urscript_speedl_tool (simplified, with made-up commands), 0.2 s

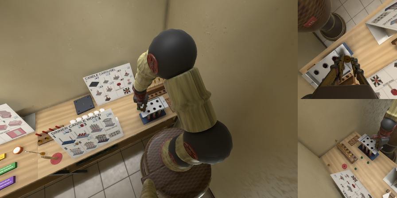R -51 831 398, 0 100 0, -99 0 17, 24. Base. Camera 1853, 0 87 50, 100 0 0

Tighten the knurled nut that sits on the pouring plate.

speedl(in_tool([0.001, -0.006, 0.000, 0.00, -0.02, 2.24]), a=5)
rq_move(218)
set_base([0.000, 0.000, 0.00])
